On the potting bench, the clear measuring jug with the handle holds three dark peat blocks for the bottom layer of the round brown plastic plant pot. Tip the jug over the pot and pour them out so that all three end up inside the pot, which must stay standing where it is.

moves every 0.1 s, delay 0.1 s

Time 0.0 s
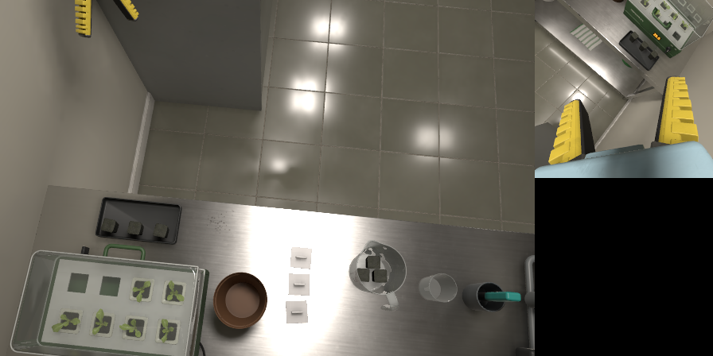C573 R413705395512576436436457436092e450667471

hold
B504500500
B513500500
B526500500
B539499500
B550499500
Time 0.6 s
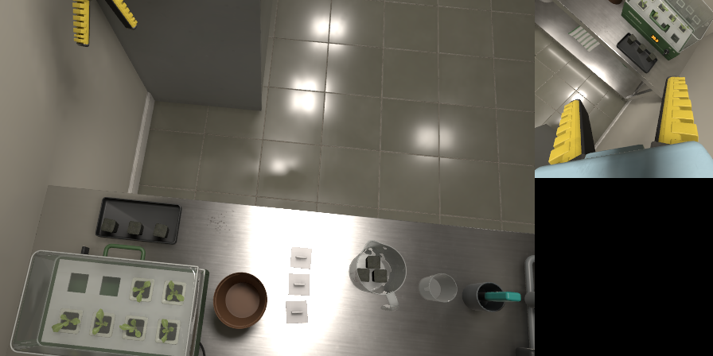C573 R413705387512576436436457436092e449667465

B557500500
B561499500
B562499500
B559500501
B554499501
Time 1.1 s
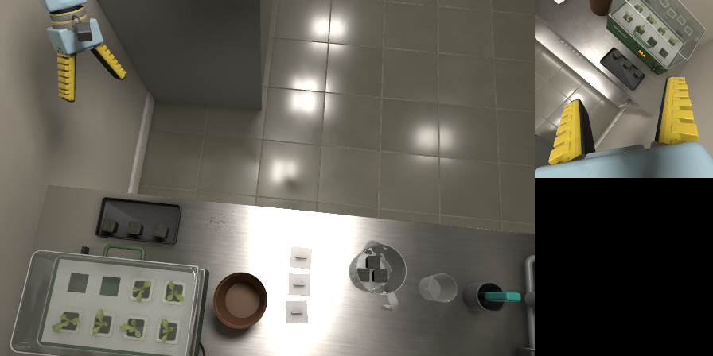C573 R409705355512576436436457436092e446667434

B547499500
B537500500
B525500500
hold
hold
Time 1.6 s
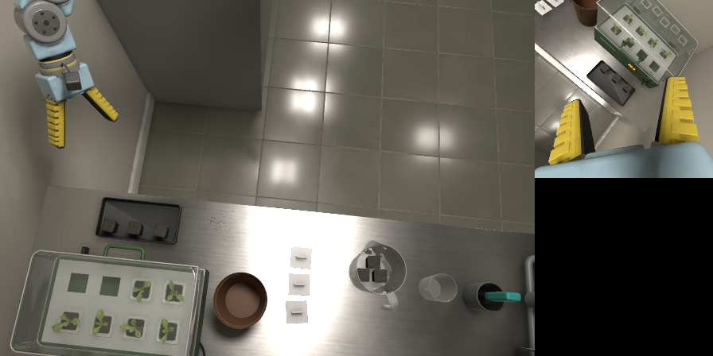C573 R407705334512576436436457436092e443667410

hold
hold
hold
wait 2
R500500498
R501499496499499500500
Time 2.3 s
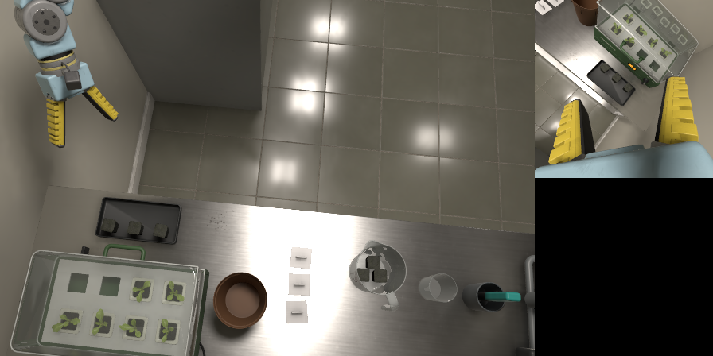C573 R407705335512576436436457436092e443667411

R502498494498498501500
R502498492497497501500
R503498490496497501500
R504497487496496501500
R506498485495495501500
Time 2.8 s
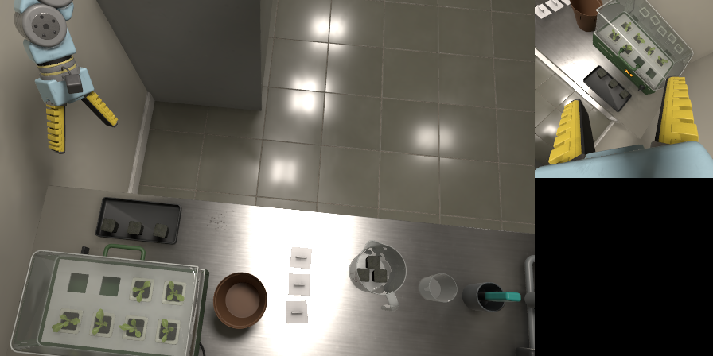C573 R408704330514573433440453436092e443669409

R506497483494495501500
R507498484494495501500
R508498481493494501500
R509499479493494502500
R509499478492494502500e501516486
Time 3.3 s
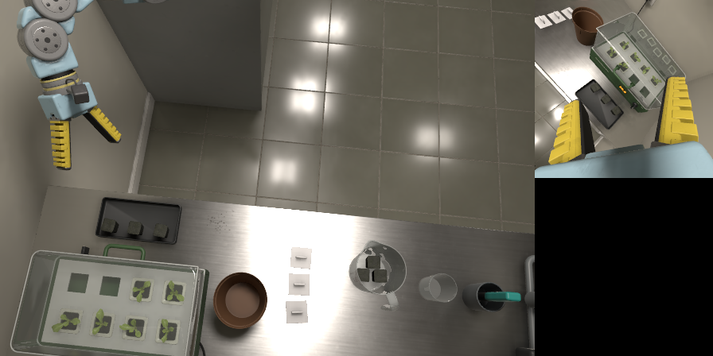C573 R412702321520565427448444435092e442673403

R511499478492493502500e502519484
R513501477492493502500e502518484
R514504477491493502500e503520485
R515505477491492503500e504523482
R517506476491492503500e505523481
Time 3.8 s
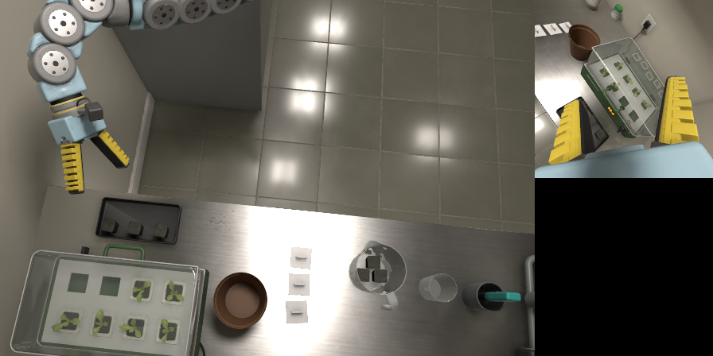C573 R419703308528554421460432439092e443682395

R518508476491492503500e507523482
R520511477491493504500e509525482
R521511477491493505500e511526481
R522513478492492505500e511526480
R523515479492492505500e512527481
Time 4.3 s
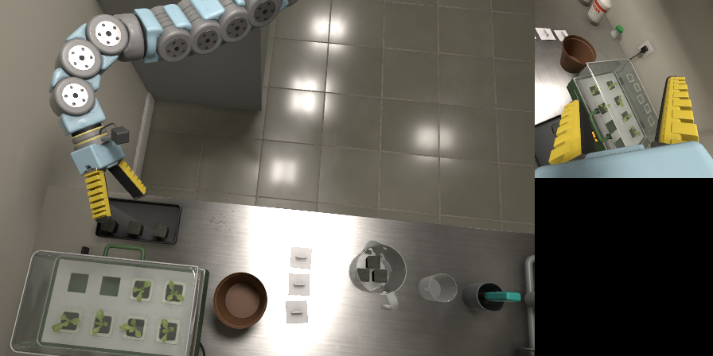C573 R429708295536543418474420446092e447695385

R524514479492493506500e514525482
R524515481492493508500e516524484
R524515483492493509500e517524486
R524514484492494510500e516523486
R524513485493494511500e517520487
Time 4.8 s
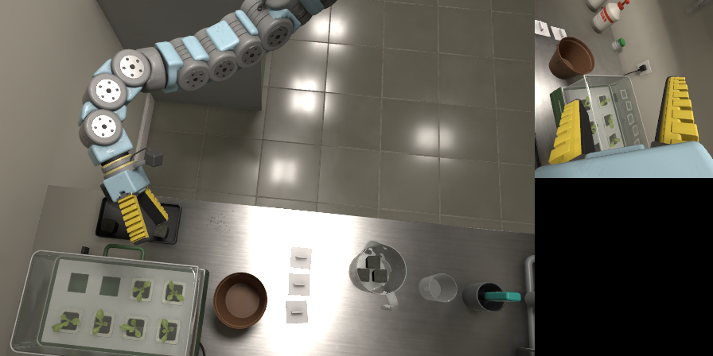C573 R442716285542537417494410457092e454709375

R526514486493493513500
R526512487493493514500
R528511488494493514500
R531513489494492515500
R533513490494491516500
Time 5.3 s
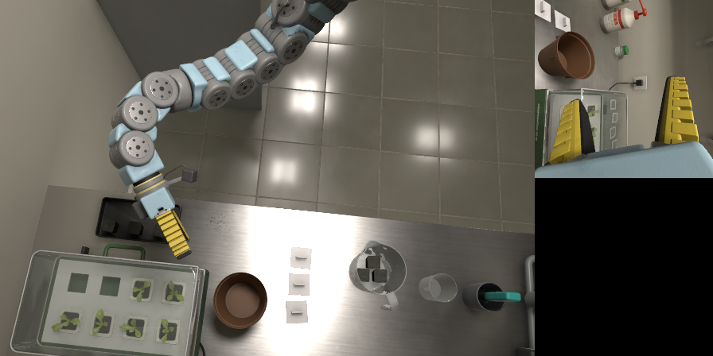C573 R457723277543538418523408469092e465719368

R535511491495491516500
R538512493495490515500e512512500
R540512494495488516500
R547510494494485520500
R556510494493484521500e521507498
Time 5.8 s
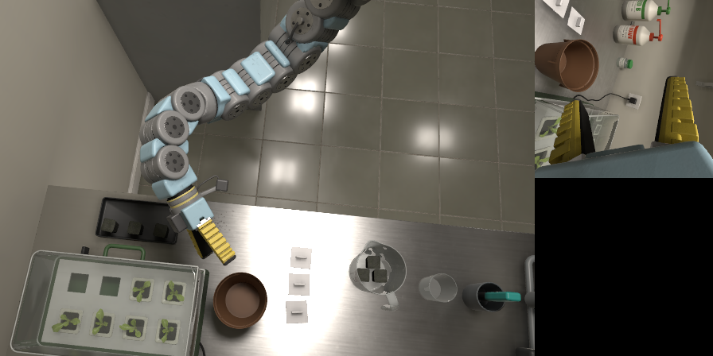C573 R474730273546543422552416484092e475726365

R549510497494486517500e519506499
R543511501495486515500e516505499
R545510501496485515500e516503498
R545510502496485515500e516502497
R545511504496485514500e516502498
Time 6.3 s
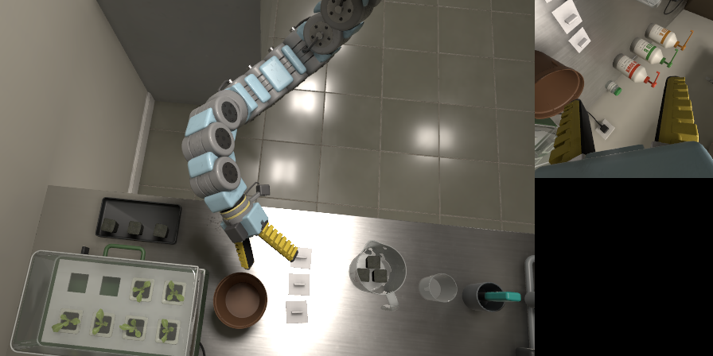C573 R500735272550551430576436508092e485729364

R544511506496485513500e515501499
R544509507496485513500e514499499
R543509508496485512500e514499498
R540510510496485511500e513500498
R539509511496485511500e512498498
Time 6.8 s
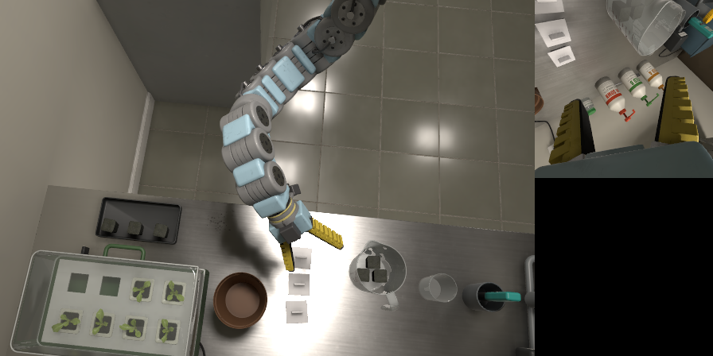C573 R527741276554560442584461538092e494730363

R537509511497486510500e512498497
R534508511497486509500e511498497
R531508511497487508500e510498497
R529508511498488507500e509498498
R526507511498489507500e508498499
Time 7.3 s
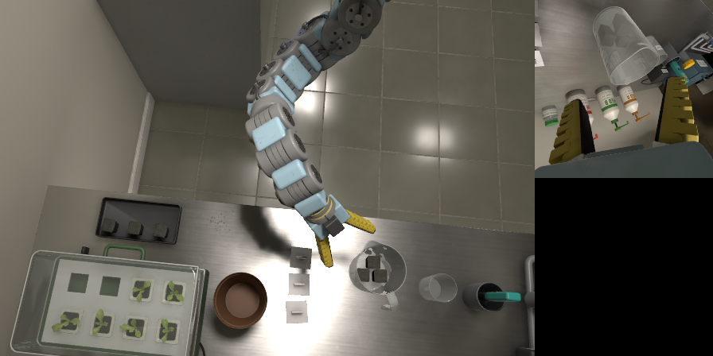C573 R546746282556567452577479561092e500729363

R523506511498490506500e508498498
R520506510499492505500e507498499
R516505508499493504500e505498500
R512504507499494503500e504499499
R510503505499495502500e503499499
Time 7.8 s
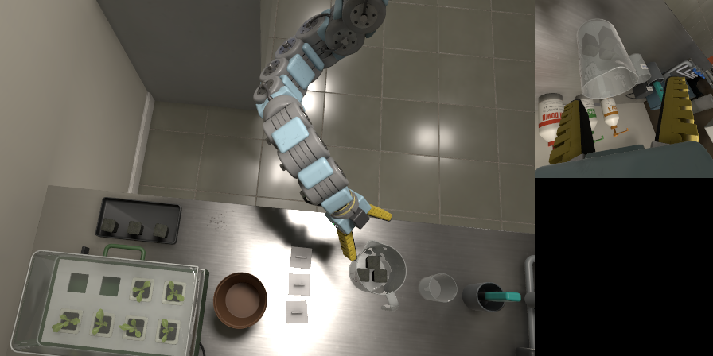C573 R557749287556572459568488572092e504728362

R507502504499496502500
R504501502
hold
hold
hold
R507507497500500500468
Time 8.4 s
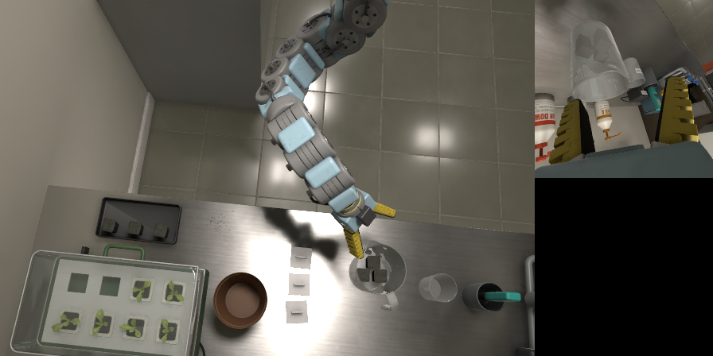C573 R560750288556573461564491576092e505728362

R514514493
R519520491
R519523489
R520525488
R519525488
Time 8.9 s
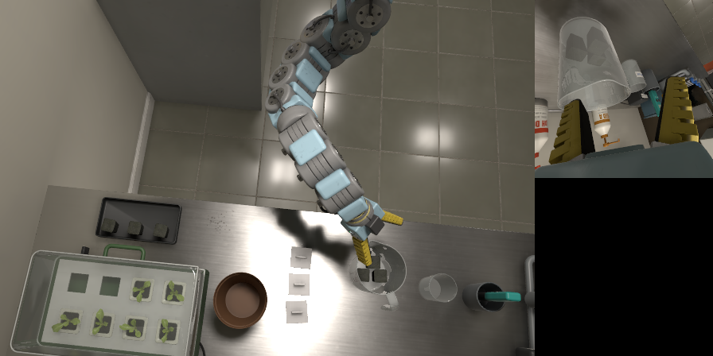C573 R567758284557573461564491576092e512732359

R516521491
R512516493
R508511495
R505507497
R502503499
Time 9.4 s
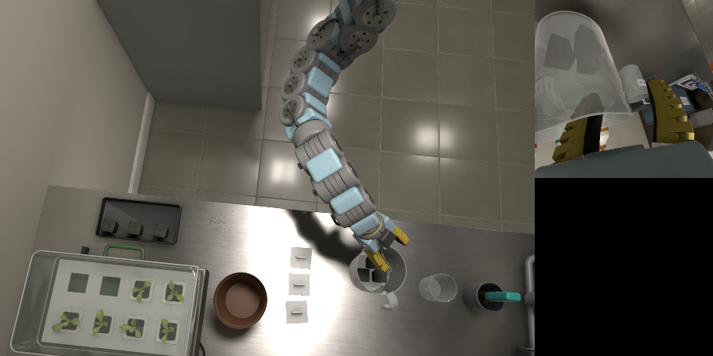C573 R575768279557573461564491576060e520737356

hold
hold
hold
R500500500500500500460
R500500500500500500460
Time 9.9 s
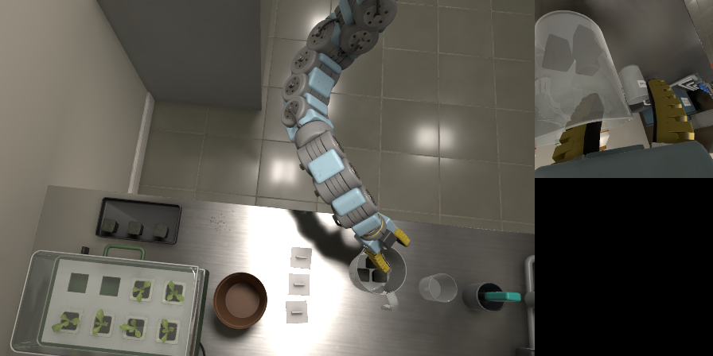C573 R576769279556573461564491576060e521738356

R500500500500500500460
R500500500500500500460
hold
hold
hold
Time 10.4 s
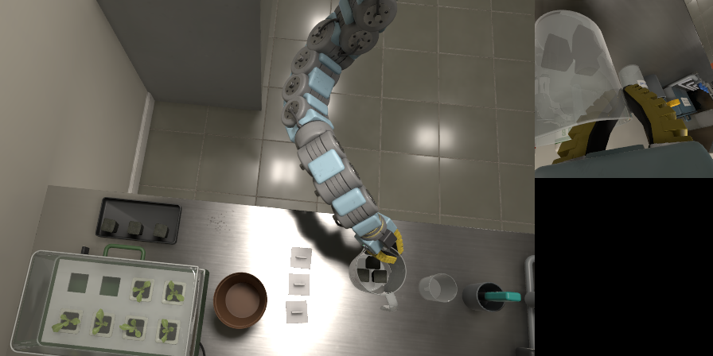C573 R576769279556573461564492576002e521738356

R500501500
R499498500499503501500
R499491500495507505500
R500486500492510508500e497485512
R501483499491512508500
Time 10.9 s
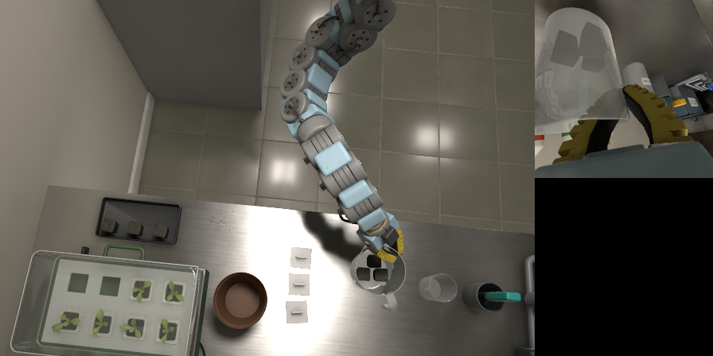C573 R575766279549574453570499572001e520736358

R502486500492510506500
R501493500496504503500
hold
hold
hold
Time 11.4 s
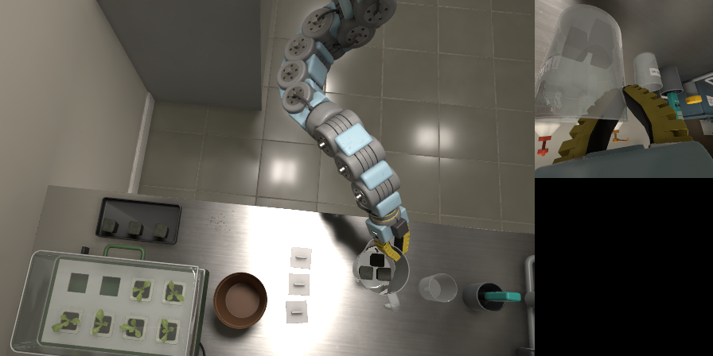C573 R576762278538573443577510563001e520731361

R499497498498504502500
R497494496496509504500e507499502
R495491492497513504500
R491488487498516502500
R489484482498517501500
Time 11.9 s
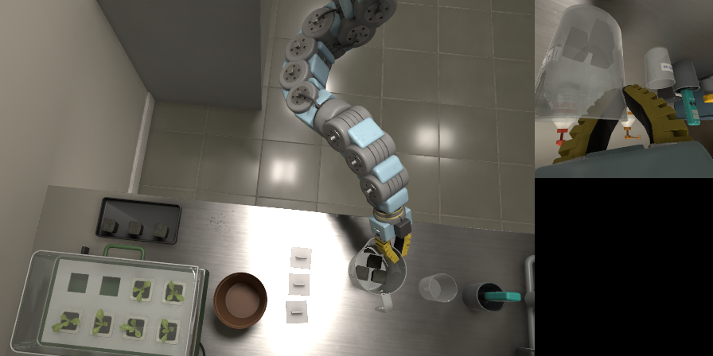C573 R574759276525572435585516551001e523730361

R487485481499518501500
R486486480499518501500
R485486480500518500500
R483487480502518498500
R483486479503517495500
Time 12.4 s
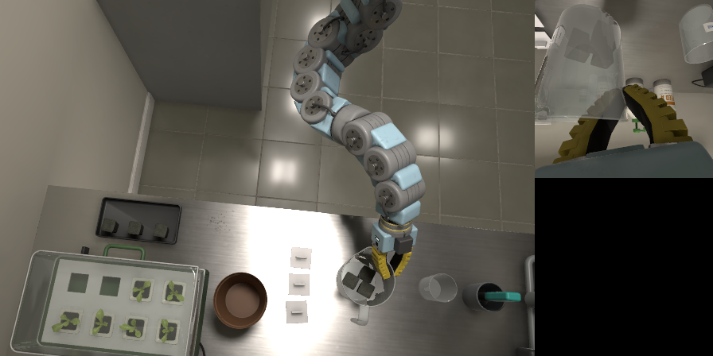C573 R566751265502572431597516519001e530726353

R481488480503516494500
R481488481503515493500
R480488481504515492500
R479489482504515492500
R479488482503515491500
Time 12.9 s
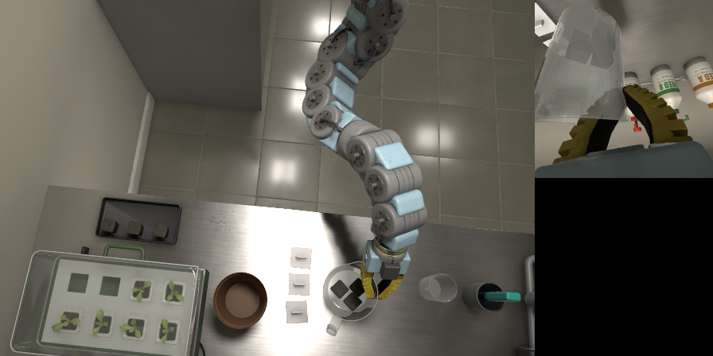C573 R555745254493578437600501490001e535720342

R479489482502515490500
R478490484502514490500
R478490485501514490500
R475492486501514489500
R476492487500513489500
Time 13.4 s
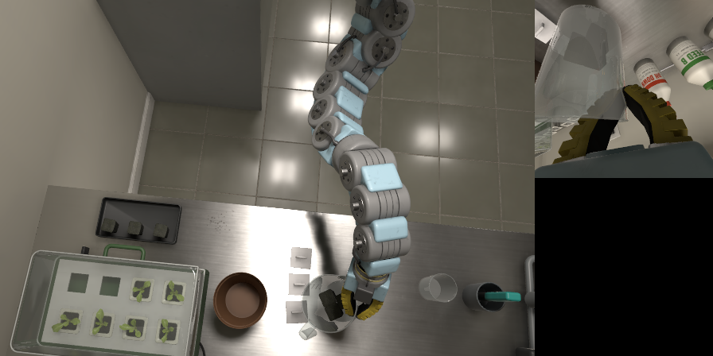C573 R543740245493582443591482463001e535714332

R476492487499513489500
R476494488499513488500
R476494489497511487500
R477494490495510486500
R477497493494509486500
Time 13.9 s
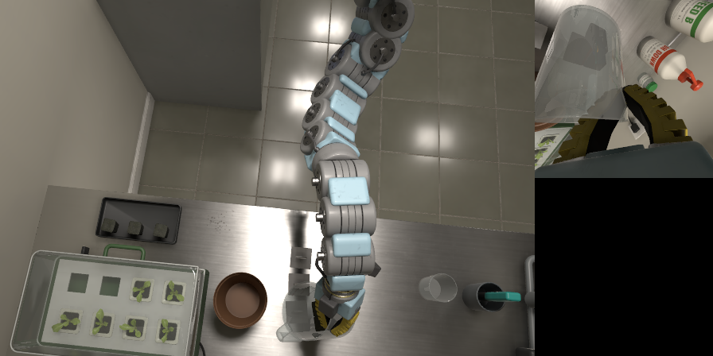C573 R530736238500581441573460445001e529709328

R478498493494508486500
R480499494492507486500
R481499494491507486500
R481501496491507486500
R481500496490506487500
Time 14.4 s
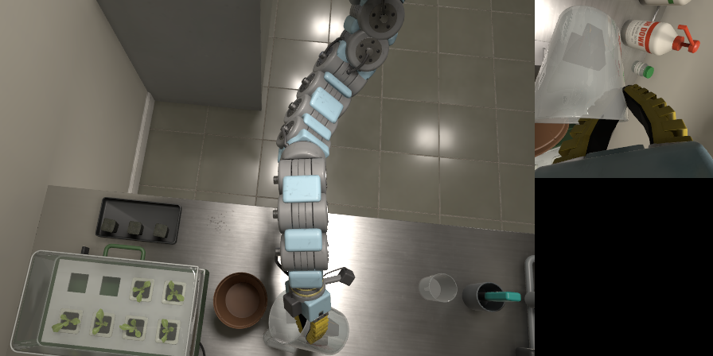C573 R518736235511571430550435442001e517713331

R484500499489504486500
R488499501488502486500
R489498503488501486500
R491499505489499486500
R490498505488499485500
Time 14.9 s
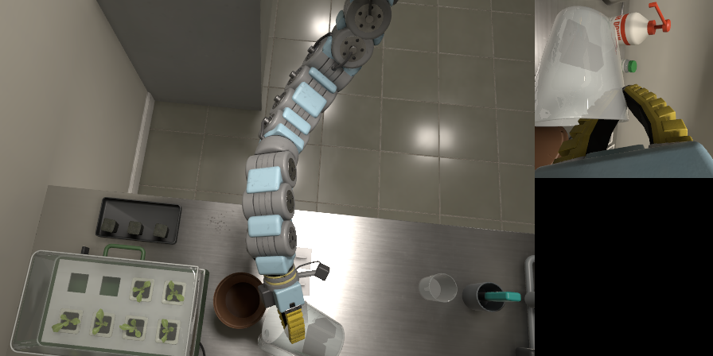C573 R510735235523551417527415455001e507723340

R490497505488499485500
R489497505489500485500
R489497504490500486500
R490498504491500488500
R492498504492501491500
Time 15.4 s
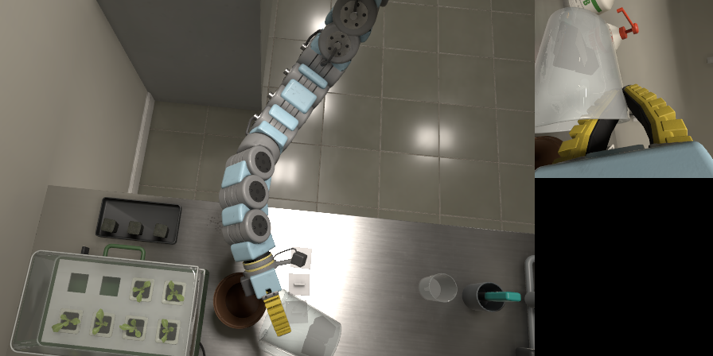C573 R505734238534525409503403474001e502735347

R496499502495501495500
hold
hold
R501500500
hold
R501500500500500499500
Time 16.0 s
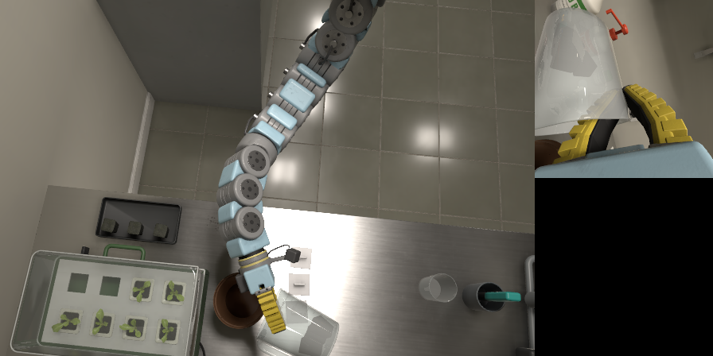C573 R503734239534518408497402480001e502739349

R498500501499500497500
R492500504496500493500
R487500507494500490500
R484500509493500488500
R485499508493500489500
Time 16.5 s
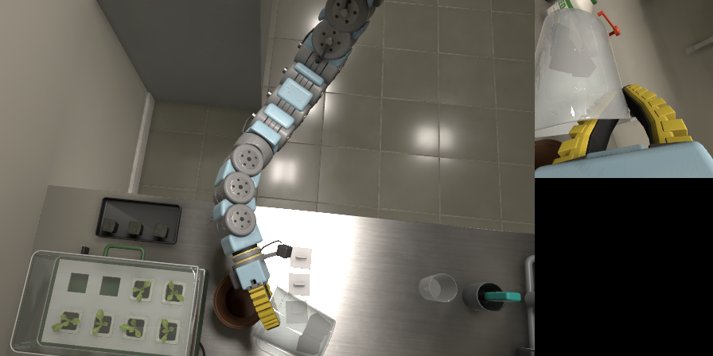C573 R500734240535510407488402485001e501741351

R486499507494501491500
R489500506495501492500
R492501504496500492500
R492502503496500492500
R493501503496501493500
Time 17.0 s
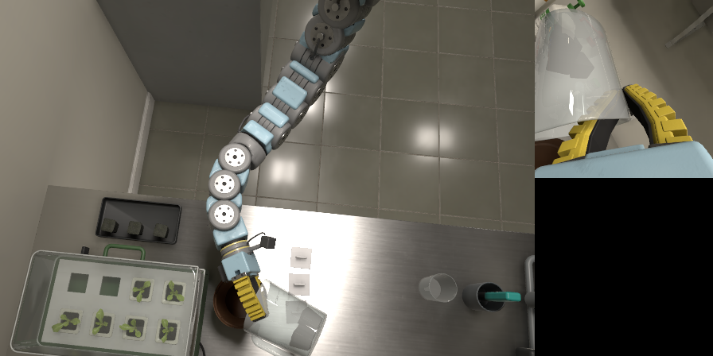C573 R493735244535493407469405496001e499746354

R493501503496501493500
R493501503496501493500
R493500503496500493500
R494499503496500493500
R492499503496501492500
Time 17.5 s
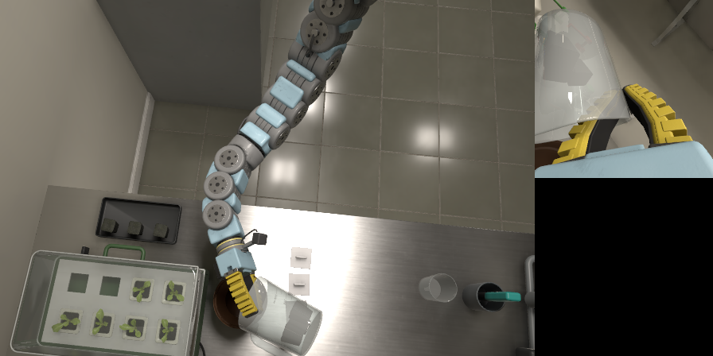C573 R490735246533482407458409503001e499748355

R494500503496501492500
R494500503496500493500
R494499502497500494500
R496499501498500496500
hold
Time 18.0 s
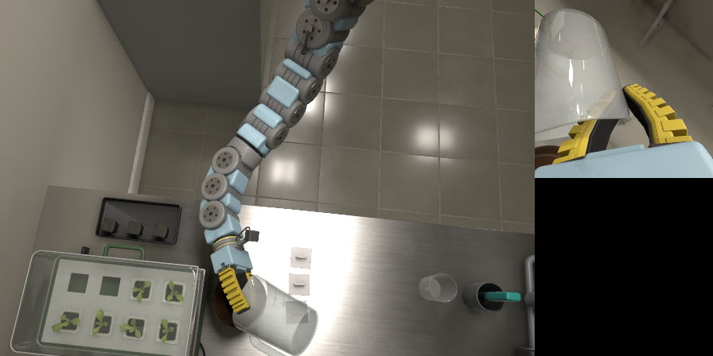C573 R486735248529471409446416510001e498749355

hold
hold
R504499498502500504500
R509499496505499509500
R513498493507499512500
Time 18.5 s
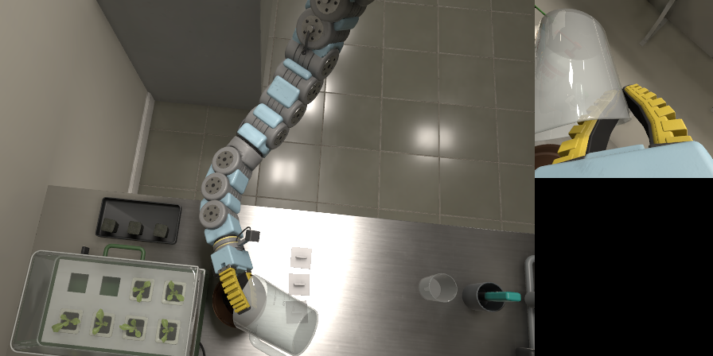C573 R487736247530474408450414508001e498749355

R514497492508499514500
R515498493508499516500
R515498493508500516500
R516499493509499515500
R515498493510499515500
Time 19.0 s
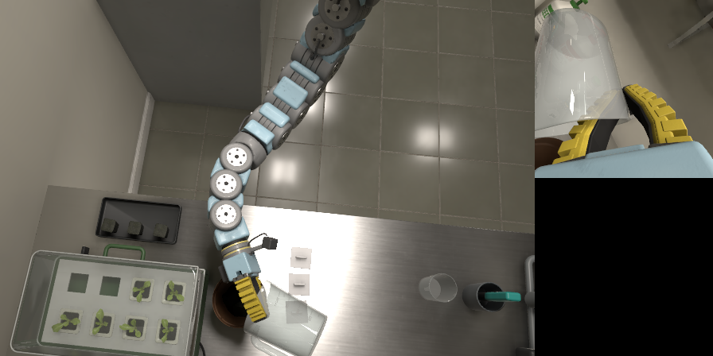C573 R495734243535499406477403492001e499745353

R513499493510499515500
R513499493510499515500
R512501494511500515500e500479493
R512501494511500515500
R512501494511500515500
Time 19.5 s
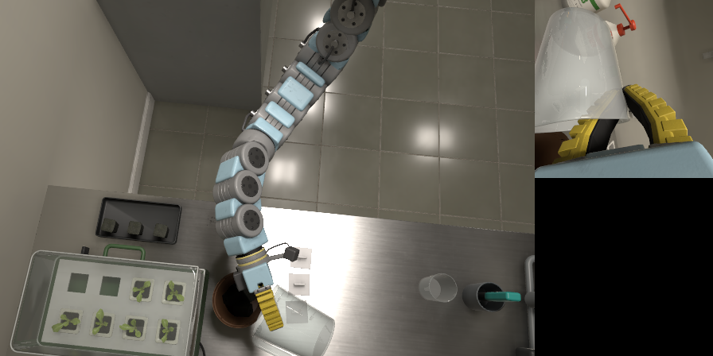C573 R502734240532528410506404472001e500736350

R511502495512500515500
R511502495512500515500
R510501495511500514500
R510500496512500514500
R512499497511499515500
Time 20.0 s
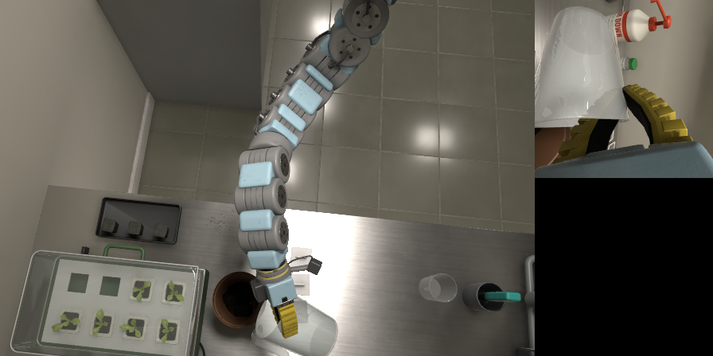C573 R508736237521555419531418453001e504724342

R516499499511497515500
R519499502511495514500
R521498503511493514500
R522498504510492515500
R523499505508492515500
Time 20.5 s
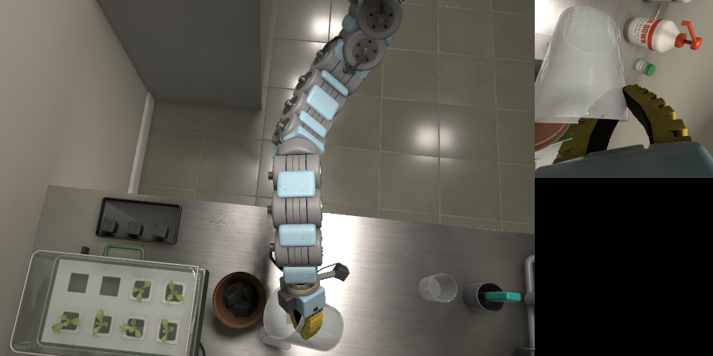C573 R518735237508574433556441442001e514713333

R523500506508492515500
R524502507507491515500
R526503507505489515500
R527506510503488514500
R527505511502487513500
